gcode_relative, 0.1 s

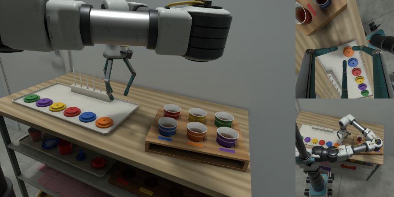R 358 -301 160, 0 0 -100, -45 89 0, 58, tips 0 -35 199, 31 17 199, -31 17 199. Base. Camera -289 -568 478, 88 19 -43, 23 -97 5

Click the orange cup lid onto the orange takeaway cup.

G91 G1 X1.4 Y12.0 Z-17.7 A0.1 B0.4 C0.9 S58.1
